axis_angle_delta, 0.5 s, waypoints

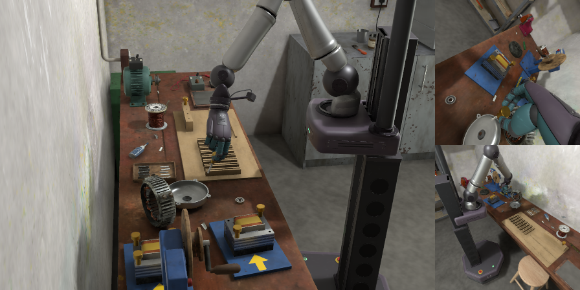R 453 198 207, 27 -11 -96, -26 95 -18, 18, tips 16 31 124, 23 65 125, 6 63 124, -10 42 57, -22 41 52. Base. Camera 387 1650 994, 4 -89 -46, -100 -5 2

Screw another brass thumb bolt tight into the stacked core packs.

position: -3.9 14.6 -0.2; rotation: -0.01 0.36 0.93 42.0; gripper: 0.4; thumb: 0.0 0.5 -0.1; index: 0.0 -0.2 -0.1; middle: 0.0 -0.3 -0.1; ring: 0.0 0.0 0.0; little: 0.0 0.0 0.0
base: 0.0 0.0 0.0
